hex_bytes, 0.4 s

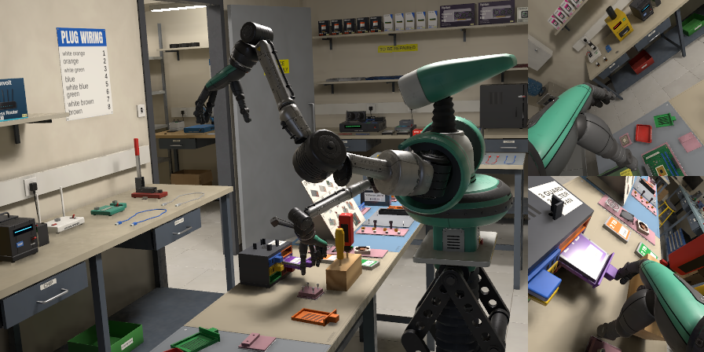R 116 697 2111, -4 100 2, 48 0 88, 80, tips 15 -1 125, 22 94 125, 6 94 125, -10 41 65, -21 39 59. L -103 138 1609, 0 100 0, 92 0 -40, 96, tips 15 12 123, 21 -106 124, 4 -106 125, -13 -107 122, -28 -104 102. Base. Camera 763, -1 18 98, 100 6 0

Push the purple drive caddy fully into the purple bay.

9D47FE7FD8078E27F8298800800800800800800800800800800800800800800800800800800800800800000800800800800800800800800800800800800800800800800800800
